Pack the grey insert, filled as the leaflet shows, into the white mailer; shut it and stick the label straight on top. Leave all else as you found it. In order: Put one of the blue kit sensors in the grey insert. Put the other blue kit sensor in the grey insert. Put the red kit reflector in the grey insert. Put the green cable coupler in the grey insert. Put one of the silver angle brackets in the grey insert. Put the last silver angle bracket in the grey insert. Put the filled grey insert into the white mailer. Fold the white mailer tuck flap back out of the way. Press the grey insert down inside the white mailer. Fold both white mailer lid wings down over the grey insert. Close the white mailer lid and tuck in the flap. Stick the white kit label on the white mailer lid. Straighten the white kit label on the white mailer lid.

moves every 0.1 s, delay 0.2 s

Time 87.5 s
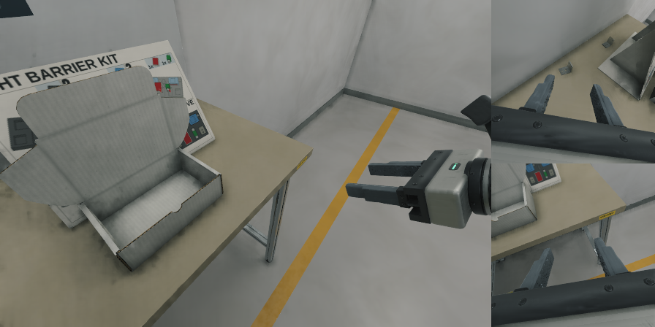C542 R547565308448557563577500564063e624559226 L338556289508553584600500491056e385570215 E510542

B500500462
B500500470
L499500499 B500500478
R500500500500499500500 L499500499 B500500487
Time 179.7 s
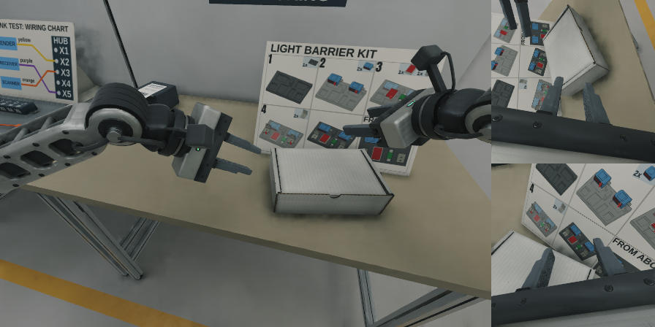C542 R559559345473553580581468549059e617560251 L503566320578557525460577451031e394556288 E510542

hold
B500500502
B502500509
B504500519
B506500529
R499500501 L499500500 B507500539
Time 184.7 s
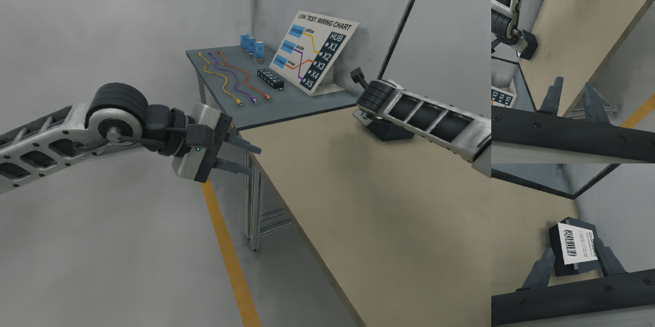C542 R599575393553545572556418510055e590544284 L503565320578557525460577451031e394556288 E510542

R504504506e493497504
hold
hold
R500500500500500500482
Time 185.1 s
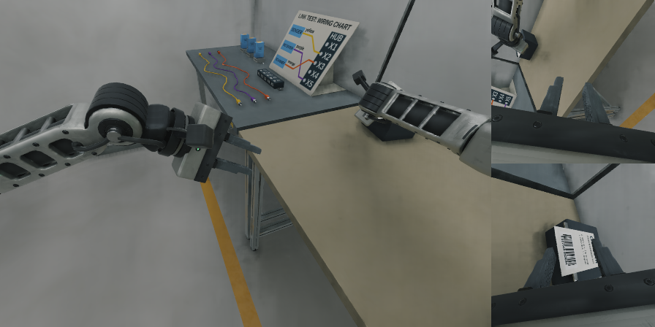C542 R601577396553545572556418510055e587542286 L503565320578557525460577451031e394556288 E510542

hold
hold
hold
R500500500500500500481
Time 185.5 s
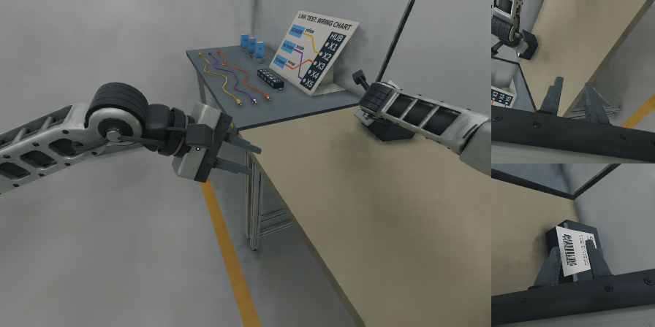C542 R601577396553545572556418510037e587542286 L503565320578557525460577451031e394556288 E510542

hold
R500500500500500500481
hold
R500500500
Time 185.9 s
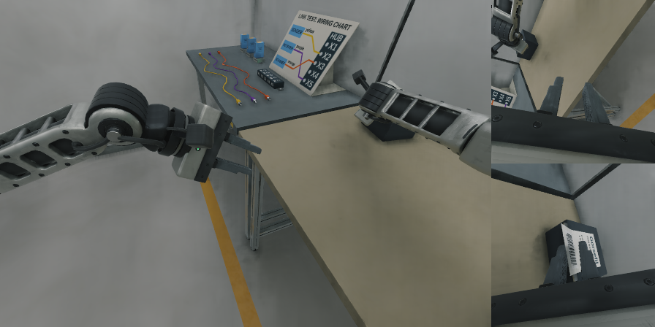C542 R601577396553545572556418510000e587542286 L503565320578557525460577451031e394556288 E510542

hold
hold
R502490501 L506501506492492497495
R504480501e503486500 L511502513485485495491
R506476501e504482500 L514502516482482494500
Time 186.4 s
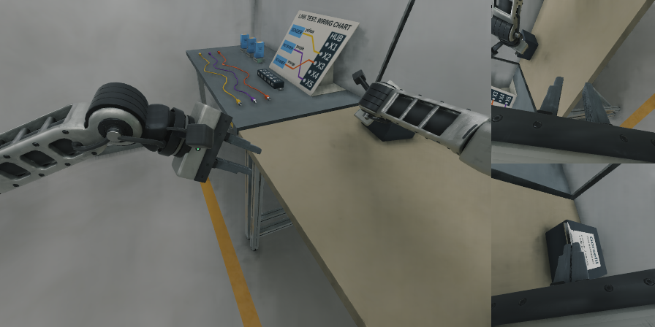C542 R601577396553545572556418510000e587542286 L503565320578557526461577449031e395556289 E510542

R505476501 L513501516482481493495
R504476500500499500500 L513502516482481493500
R502476498500498500500 L513502516483481493496
R493479488500494500500 L514502516483481492500
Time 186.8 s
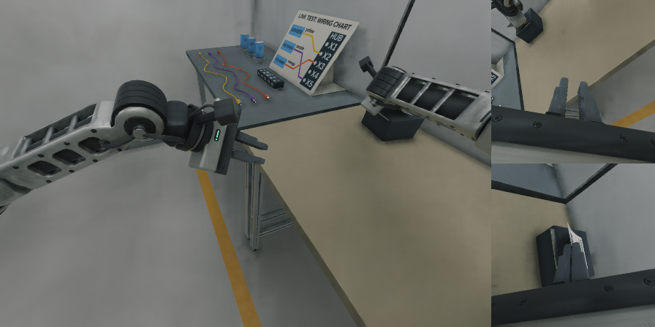C542 R603567396553545572556418510000e589535286 L509566327576557531485562423017e403561294 E510542

R480481478500490500500 L513502516483481492496
R473484468500486500500 L513502515483481492500
R467485463500484500500 L513502515483481491500
R465485461500483500500 L513501515484481490500
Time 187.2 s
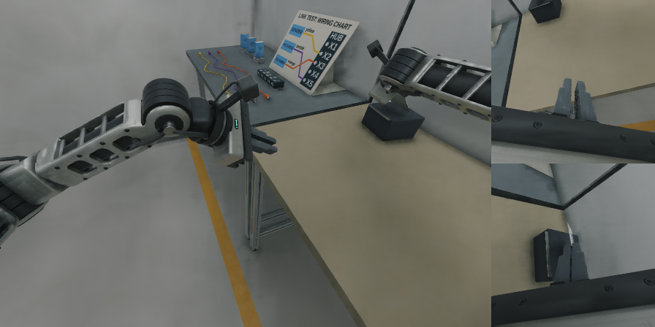C542 R598558390545545577555418516000e601531278 L515567334573557537515540410008e412565298 E510542

R465485461500482501500 L513501516484481490492
R465485461499482501500 L513502516484481491500
R464485461499482500500 L513502515485483491500
R464485461500483500500 L507501509491489494500
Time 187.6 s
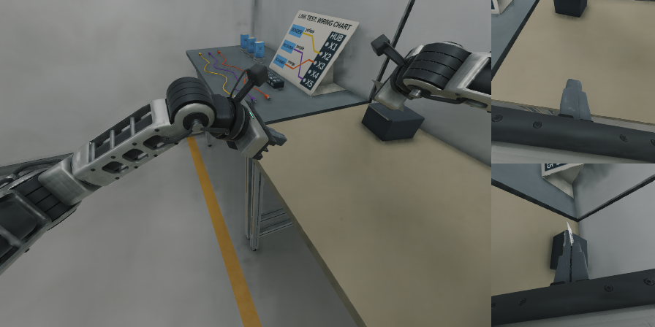C542 R584551373524545586549418529000e613528265 L520568341570557543544513411000e422569300 E510542

R464485460500483500500e514493477 L502500503
R464485460500482500500e512492478
R464486460499482500500e511491478 L500500499500500500500
R464486459499482500500
